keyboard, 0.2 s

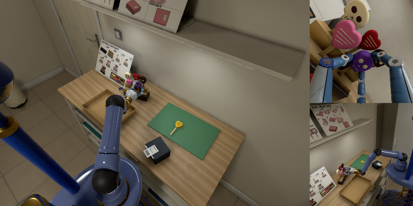R -137 885 996, 36 -2 93, 80 -51 -32, 50, tips 0 -31 146, 31 17 146, -28 17 146. Base. Camera 1026, 0 74 68, 100 1 0

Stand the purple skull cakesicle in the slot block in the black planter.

> a1 r5 x15
